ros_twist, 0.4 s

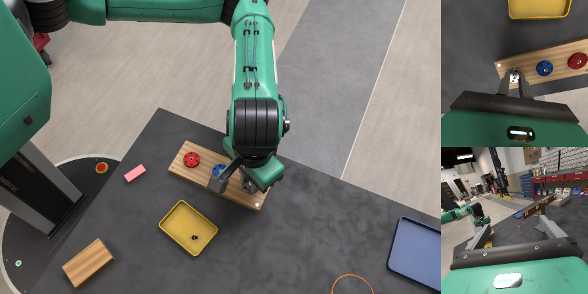R 624 -208 282, 46 88 -10, 88 -47 -6, 110. L 539 226 37, 0 0 -100, -95 32 0, 20. Camera 671 -43 701, -30 40 -87, 84 54 -4

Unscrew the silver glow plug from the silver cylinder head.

right_twist: {linear: {x: 0.000, y: 0.000, z: 0.000}, angular: {x: 0.00, y: 0.00, z: 0.00}}
right_gripper: {position: 0.110}
left_twist: {linear: {x: -0.001, y: 0.000, z: 0.000}, angular: {x: 0.01, y: 0.00, z: -2.08}}
left_gripper: {position: 0.020}
